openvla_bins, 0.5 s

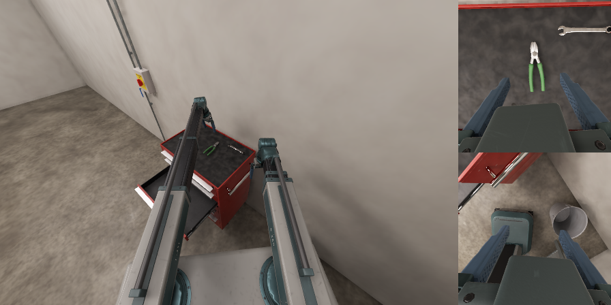R 166 130 842, 1 68 73, 100 -7 6, 80. L -142 -177 1125, 13 53 84, 82 42 -39, 80. Camera 1870, 0 -69 -73

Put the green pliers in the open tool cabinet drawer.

127 156 157 128 128 128 255 128 156 157 128 128 128 255
